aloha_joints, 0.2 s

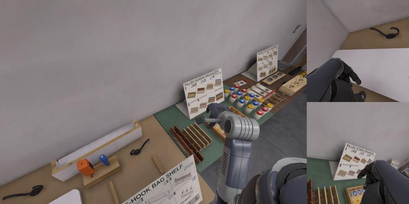R joints 53 6 -27 129 6 -82 -2, 426 -343 1218, 25 -9 -96, 91 -33 27, 42, tips 15 8 125, 15 86 126, 6 44 74, -10 40 66, -21 39 59. L joints 79 -28 15 110 32 -50 -38, 111 459 992, 5 4 -100, -41 -91 -6, 7, tips 15 -31 124, 16 -63 126, 6 -43 75, -10 -40 67, -22 -39 60. Torso joints 842. Base. Camera 111 -17 1706, 69 -14 -71, -20 -98 0
[1.379, -0.488, 0.268, 1.925, 0.563, -0.865, -0.657, 0.07, 0.015, -0.031, 0.124, 0.016, -0.063, 0.126, 0.006, -0.043, 0.075, -0.010, -0.040, 0.067, -0.022, -0.039, 0.060, 0.917, 0.105, -0.478, 2.259, 0.106, -1.437, -0.031, 0.43, 0.015, 0.008, 0.125, 0.015, 0.086, 0.126, 0.006, 0.044, 0.074, -0.010, 0.040, 0.066, -0.021, 0.039, 0.059, 0.842, 0.000, 0.000, 0.000]

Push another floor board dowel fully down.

[1.406, -0.415, 0.354, 1.789, 0.577, -0.836, -0.693, 0.07, 0.015, -0.031, 0.124, 0.015, -0.063, 0.126, 0.006, -0.043, 0.075, -0.010, -0.041, 0.066, -0.021, -0.039, 0.059, 0.916, 0.105, -0.478, 2.260, 0.105, -1.437, -0.030, 0.43, 0.015, 0.009, 0.125, 0.015, 0.086, 0.126, 0.006, 0.043, 0.074, -0.010, 0.040, 0.066, -0.021, 0.039, 0.060, 0.843, 0.000, 0.000, 0.000]
